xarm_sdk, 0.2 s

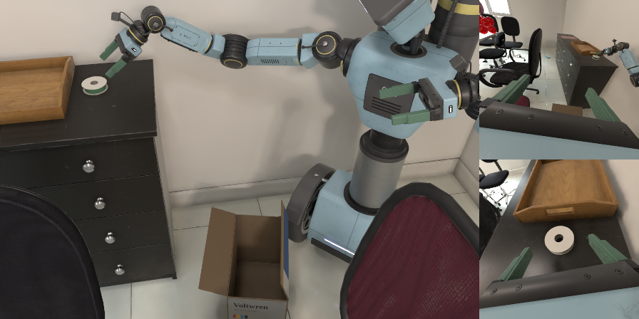R 452 -807 876, 67 -44 -60, -55 -84 0, 110. L 395 83 1042, 55 -80 -24, -83 -54 -12, 110. Camera 1259 288 1614, -61 -43 -66, -58 82 0
right.set_servo_cartesian([451.8, -807.2, 876.2, -179.9, -53.2, -33.4])
right.set_gripper_position(850)
left.set_servo_cartesian([395.5, 82.9, 1042.1, -153.6, -74.7, -82.6])
left.set_gripper_position(850)

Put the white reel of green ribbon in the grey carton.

right.set_servo_cartesian([470.5, -814.8, 852.2, -180.0, -53.2, -33.3])
left.set_servo_cartesian([395.7, 82.9, 1042.0, -153.6, -74.7, -82.6])
